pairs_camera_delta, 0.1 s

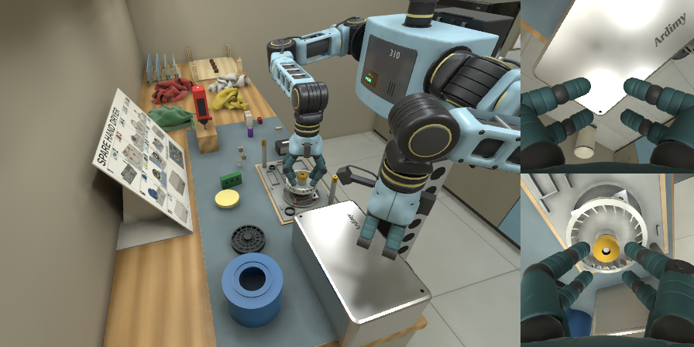R 116 12 757, 2 84 54, 100 2 -7, 35, tips 19 -25 131, 19 26 131, -19 25 131, -19 -25 131. L 206 115 486, 3 78 62, 53 -54 66, 28, tips 19 22 110, 19 -22 109, -19 -22 109, -19 22 109. Base. Camera 1440, -3 -79 -62

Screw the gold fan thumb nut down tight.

R: position x=+11 y=-3 z=+2 rotation rx=-1.1 ry=-30.1 rz=-24.0 grip=+1 thumb thumb_x=+0 thumb_y=+0 thumb_z=+0 index index_x=+0 index_y=+1 index_z=+0 middle middle_x=+0 middle_y=-1 middle_z=+0 ring ring_x=+0 ring_y=+0 ring_z=+0 | L: position x=+0 y=+0 z=+0 grip=-1 thumb thumb_x=+0 thumb_y=+1 thumb_z=+0 index index_x=+0 index_y=+0 index_z=+0 middle middle_x=+0 middle_y=+0 middle_z=+0 ring ring_x=+0 ring_y=+0 ring_z=+0 | base forward=+0 left=+0 turn_left=+0.0
